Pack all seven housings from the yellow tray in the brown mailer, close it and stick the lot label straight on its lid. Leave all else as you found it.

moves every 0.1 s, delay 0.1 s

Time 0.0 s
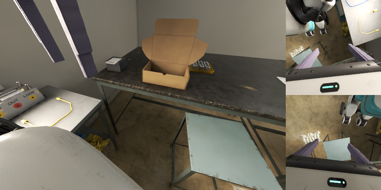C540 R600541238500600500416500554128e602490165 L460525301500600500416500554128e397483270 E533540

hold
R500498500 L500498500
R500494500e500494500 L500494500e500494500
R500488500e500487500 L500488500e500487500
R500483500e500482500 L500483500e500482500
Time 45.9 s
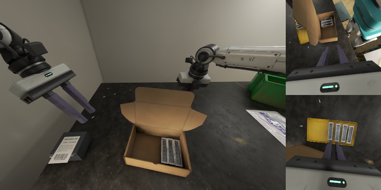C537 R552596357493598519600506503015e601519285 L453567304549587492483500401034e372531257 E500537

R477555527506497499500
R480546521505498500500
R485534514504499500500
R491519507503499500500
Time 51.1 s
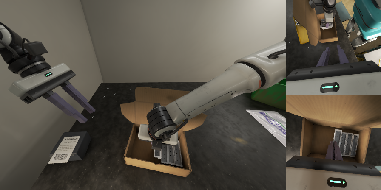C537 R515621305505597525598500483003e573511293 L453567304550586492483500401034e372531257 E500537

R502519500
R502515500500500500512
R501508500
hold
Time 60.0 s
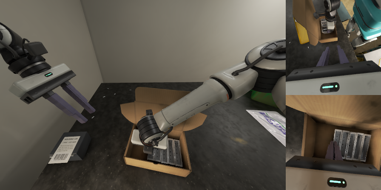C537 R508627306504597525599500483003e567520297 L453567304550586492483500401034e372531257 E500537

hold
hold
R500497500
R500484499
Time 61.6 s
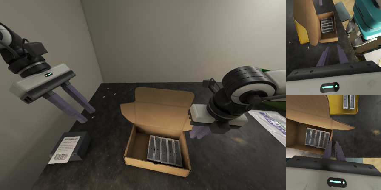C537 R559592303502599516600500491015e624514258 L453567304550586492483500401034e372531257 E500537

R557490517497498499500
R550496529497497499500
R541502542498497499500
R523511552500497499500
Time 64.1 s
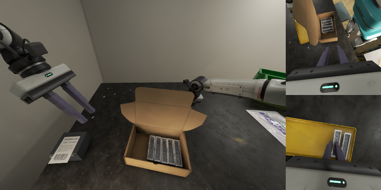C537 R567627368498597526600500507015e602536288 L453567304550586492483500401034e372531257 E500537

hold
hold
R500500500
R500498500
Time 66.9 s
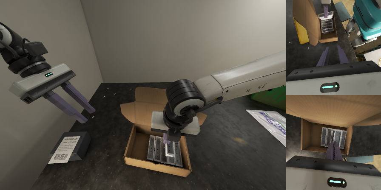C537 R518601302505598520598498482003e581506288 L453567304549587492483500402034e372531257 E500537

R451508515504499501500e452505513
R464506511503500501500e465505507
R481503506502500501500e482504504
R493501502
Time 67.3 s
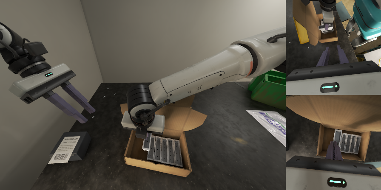C537 R500603307505597525598499483003e565508292 L453567304549587492483500401034e372531257 E500537

hold
hold
R500513500
R500526500
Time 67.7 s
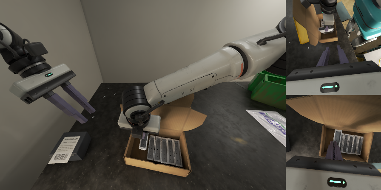C537 R499604308504597526599500483003e565509293 L453567304550586492483500402034e372531257 E500537

R500535500
R501538500
R501533499
R502525499
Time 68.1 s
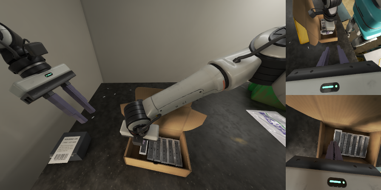C537 R500620308505597525599500483003e561517296 L453567304550586492483500401034e372531257 E500537

R502519499
R502515500500500500512
R501508500
Re497498499
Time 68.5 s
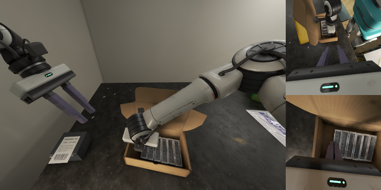C537 R500627307504597525598500483003e560521297 L453567304550586492483500401034e372531257 E500537

R500501500
hold
hold
R500497500
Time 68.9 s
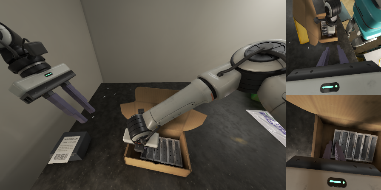C537 R500627307505597525599500483015e559520297 L453567304550586492483500401034e372531257 E500537

R500483500
R501467500
R508454499
R518450496499499500500
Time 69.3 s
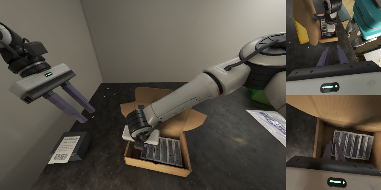C537 R501618307504597525599500483015e565513295 L453567304550586492483500402034e372531257 E500537

R536461493498499501500
R552476491497499501500e560485479
R560483491496499501500e565492473
R562484491496499500500
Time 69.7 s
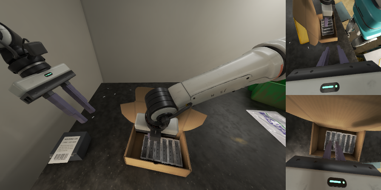C537 R522601304502598522599502485015e589506285 L453567304550586492483500401034e372531257 E500537

R562484492496499500500
R562484494496499500500
R562484497497499500500
R562484500497498500500e548520449
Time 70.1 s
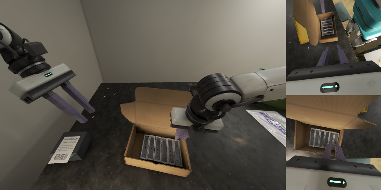C537 R545595302500598518599502486015e618511266 L453567304550586492483500401034e372531257 E500537

R562485506497498499500e539522452
R561487513498498499500e529525460
R557491523498497499500e519522473
R551496535499497499500e508513489
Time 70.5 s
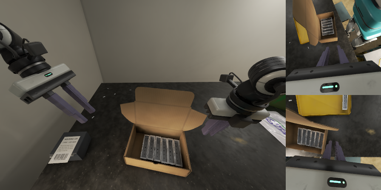C537 R571588306498599515599503490015e632522248 L453567304550586492483500401034e372531257 E500537

R538507547501496498500e498503508
R525516556503496498500e490496523
R511524560504496498500e483493534
R502529560504497498500
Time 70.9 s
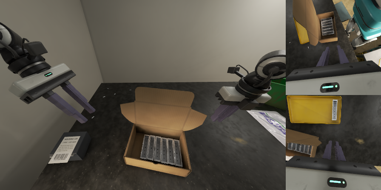C537 R585592326498599516600503496015e628521256 L453567304550586492483500401034e372531257 E500537

R495532558504497498500
R491534556505496498500
R489536555505496499500
R488536551505497499500
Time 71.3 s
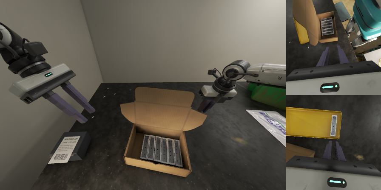C537 R582605350499598521600501502015e617525274 L453567304549587492483500401034e372531257 E500537

R489531542504497499500
R491523531504498499500
R495513517
hold
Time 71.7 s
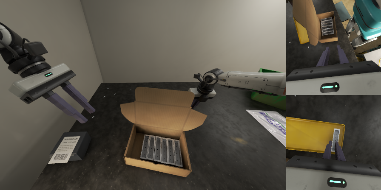C537 R577617366499597525600500505015e608530283 L453567304549587492483500401034e372531257 E500537

hold
hold
hold
R501511500e498502502
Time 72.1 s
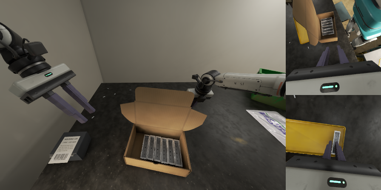C537 R577617367499597526600500505015e608531284 L453567304550586492483500401034e372531257 E500537

R501521500e496507505
R500524500e497510504
R500520501500500500485e497508503
R500512500
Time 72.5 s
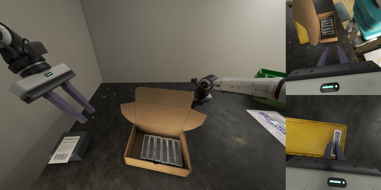C537 R578626367499597526600500505015e606534285 L453567304550586492483500401034e372531257 E500537

hold
hold
R500497500
R500483499
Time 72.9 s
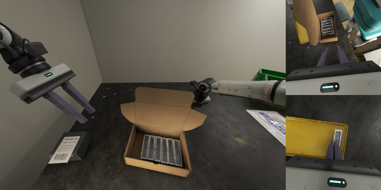C537 R577627367499597526600500505003e606534285 L453567304550586492483500402034e372531257 E500537

R500467496
R502457481498501500500
R505456463496502500500
R508461450494502500500
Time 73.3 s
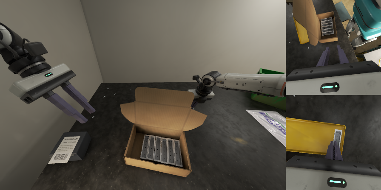C537 R578613361499597525600500504003e613525278 L453567304550586492483500402034e372531257 E500537

R508467443493502500500
R507471439492502500500e525487463
R507472438492502500500e523490462
R504474437492502500500
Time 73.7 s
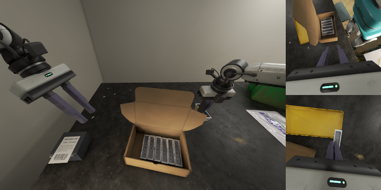C537 R581598337500599516600500501003e624520262 L453567304550586491483500402034e372531257 E500537

R501478436492502500500
R494483435492503500500
R485488437493503500500
R469497447495503500500e502496492
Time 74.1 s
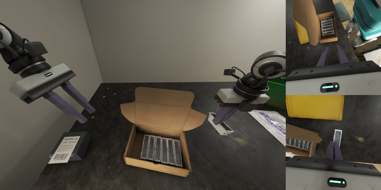C537 R579588306500600506600500497003e632523248 L453567304550586492483500402034e372531257 E500537

R454506460498503500500e491485511
R443511477500503500500e479476530
R437514491502503500500e466471545
R435515501503503501500e454471551
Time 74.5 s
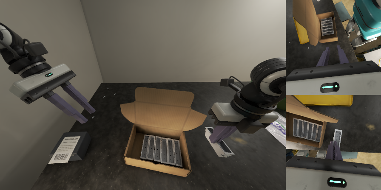C537 R560591295502600506600499492003e623513259 L453567304549587492483500402034e372531257 E500537

R434515507504503501500
R434514511505503501500
R434513514506502501500
R434511516506502501500e432492536
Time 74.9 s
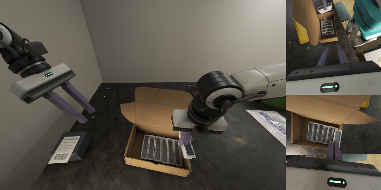C537 R533597298503599513599498488003e597504280 L453567304549587492483500401034e372531257 E500537

R434511517506502501500e430496529
R435510518506502501500e431501522
R437509517506502501500
R448507514506502500500
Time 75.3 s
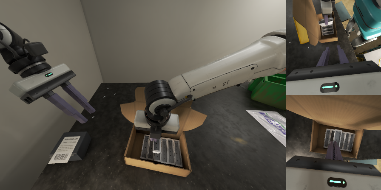C537 R505602305504598521599499485003e567504290 L453567304549587492483500401034e372531257 E500537

R462506511
R478503506502500501500
hold
hold
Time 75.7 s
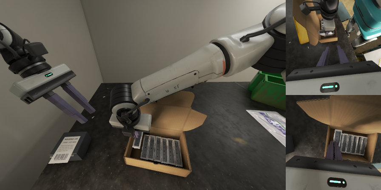C537 R492604309505597525599499483003e557506291 L453567304549587492483500402034e372531257 E500537

hold
R499513500
R499526500
R500535501
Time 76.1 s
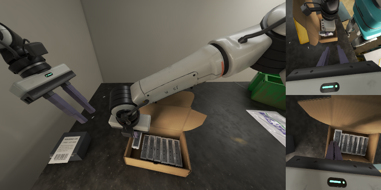C537 R492608309504597525599500483003e555509293 L453567304550586492483500401034e372531257 E500537

R500537500
R501533500
R502526499
R503519499
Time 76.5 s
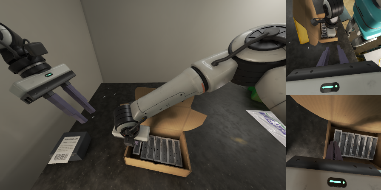C537 R492622309505597525599500483003e552517295 L453567304550586492483500401034e372531257 E500537

R502515499500500500510
R501508500
hold
hold
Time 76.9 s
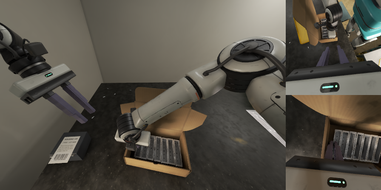C537 R493628309505597525599500483013e551519296 L453567304550586492483500401034e372531257 E500537

R500498500
R500486500
R500471500e507481494
R500459500e510474491
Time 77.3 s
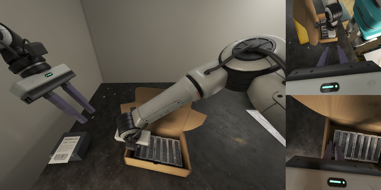C537 R493623309504597525599500483013e553515295 L453567304550586492483500401034e372531257 E500537

R500455500
R500460499
R500470499
R500484500
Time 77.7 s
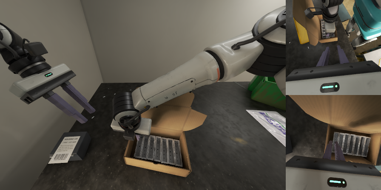C537 R493605309504597525599500483013e557506291 L453567304550586492483500401034e372531257 E500537

hold
hold
hold
B499500500
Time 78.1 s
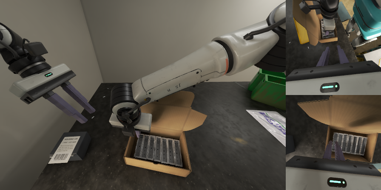C537 R493603309505597525599500483013e558506291 L453567304550586492483500401034e372531257 E500537

B491500500
B477500500
B461500500
B450500501
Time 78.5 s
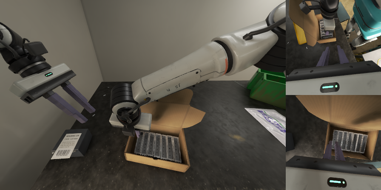C537 R493603309505597525599500483013e558506290 L453567304550586491483500402034e372531256 E500537

B446500501
B449500500
B457500500
B470500500
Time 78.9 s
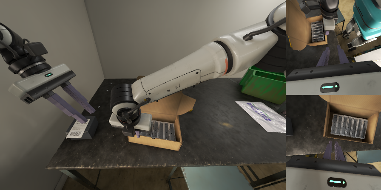C537 R493603309505597526599500483013e558506292 L453567304550586492483501402034e372531257 E500537

B486500500
B498500492
B502500475
B502500458
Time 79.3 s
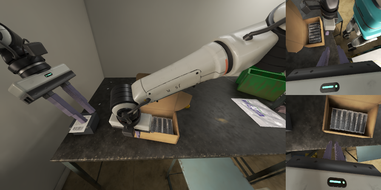C537 R493603309505597525599500483013e558505291 L453567304550586492483500401034e372531256 E500537

R502499499 L502499499 B500500449
B500500450
R500500500 B499500462
B499500481
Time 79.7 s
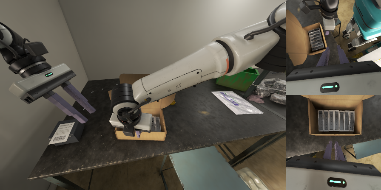C537 R493603309504597525599500483013e558505291 L453567304549587491483500402034e372531257 E500537

hold
R498500499 L498500499
hold
hold
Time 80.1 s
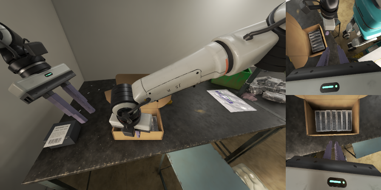C537 R493603309505597525599500483013e558506291 L453567304550586492483500401034e372531257 E500537

L501500500
hold
hold
R509493506499493499521 L498501517502498506500
R520485512499485497500 L497502536504495512500
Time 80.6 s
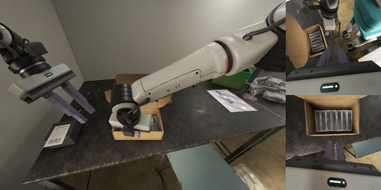C537 R493603309504597525599499485013e560505291 L453567305549587492483500401034e373530259 E500537

R530478517499478496500 L498503551506493517500
R535474520498474495500 L496504561507492519500
R536472521498473495500 L496503565508492519500e540479538
R537472521498472495500 L497504566507493518500e544480535
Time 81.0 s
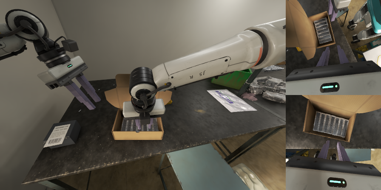C537 R506593317502597524598493518034e578504288 L451568328526597503493505400034e387523275 E500537

R537472521498472495500 L499504565506494515500e547486533
R536473521498472494500 L500505562506494513500
R536473521498472494500 L501505550505496510500
R535474521498472494500 L501503536504498506500
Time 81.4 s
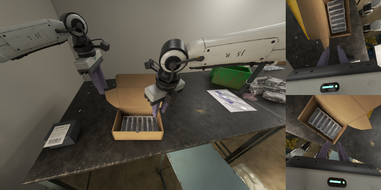C537 R522580326499598522581488557034e593506283 L451570354504599511499511401034e408519288 E500537

R531477525498472495500 L500501520503499503500
R525481529498472495500
R518487534498472494500
R511492539498472494500
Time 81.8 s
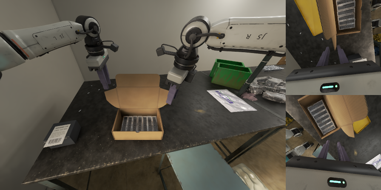C537 R535571338498598518550486585034e596509283 L451571362500599514500514401034e412519290 E500537

R504498544498472494500
R499502546499473495500
R497504540500477496500
R497503530500483497500
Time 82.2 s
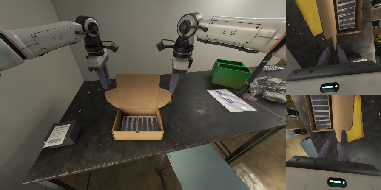C537 R536570356499599514511487598034e584513291 L451571362500599514500514401034e412519290 E500537

R498501516501491498500
hold
hold
hold
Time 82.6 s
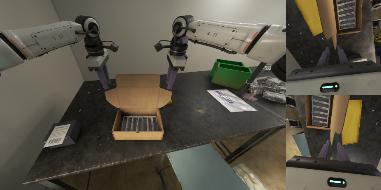C537 R535571362500599514499486599034e580515293 L451571362500599514500514401034e412519290 E500537

R500513501496500500500 L500513501495500500500
R500525501491500500500 L501526501491500500500
R500531501490500500500 L501531502490500500500
R500527501491500500500 L500526501491500500500
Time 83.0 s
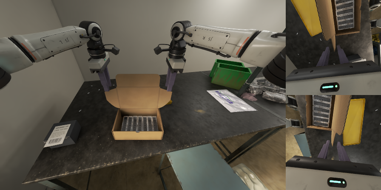C537 R536578362500600505499495600034e575520296 L451578362500600506500506400034e417523293 E500537

R500515500 L500515499495500500500
hold
hold
R500500500500500500496 L500499500500500500496
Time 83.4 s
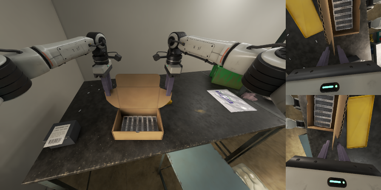C537 R535583362500600499499501600034e571523297 L451583362500600499500499400034e420526295 E500537

L500500501
R500500500
L500500500500500500496
R500499500500500500496
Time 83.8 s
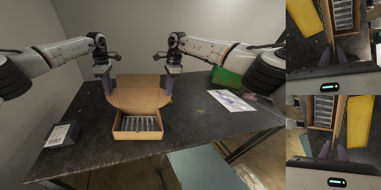C537 R535583362500600499499501600030e571523297 L451583362500600499500499400027e421526295 E500537

R500500500 L500500500500500500496
R500500500500500500496
L500500500500500500496
R500500500500501500496
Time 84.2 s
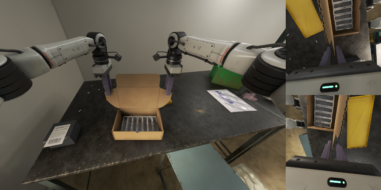C537 R535583362500600499499501600022e571523297 L451583362500600499500499400019e421526295 E500537

L500500500500500500496
R500500500500500500496
L500500500500500500496
R500500500500500500496
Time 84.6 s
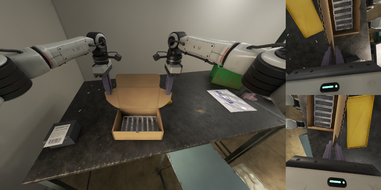C537 R535583362500600499500501600014e571523297 L451583362500600499500499400011e421526295 E500537

L500500500500500500497
R500500500500500500497
L500500500500500500497
R500500500500500500497
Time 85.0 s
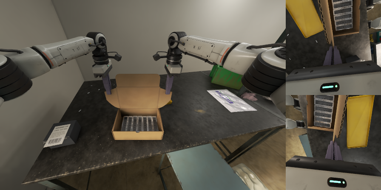C537 R536583362500600499500501600003e571523297 L451583362500600499500499400002e421526295 E500537

hold
R500500500500501500500 L500500500500499500500
R500500498500505500506 L501500498500494500500
R499500496500511500500 L501500496500489500506
